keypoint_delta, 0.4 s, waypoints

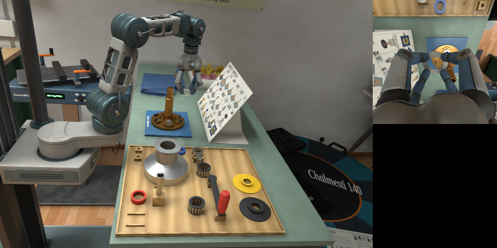R 52 471 1125, 0 100 0, -77 0 64, 44, tips 0 -31 157, 32 0 157, 0 32 157, -31 0 158. Base. Camera 1550, 5 50 87, 99 -10 0

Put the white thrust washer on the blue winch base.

R441489571487500510510500491t500516493i476500489m500477490r523500489 B500500500
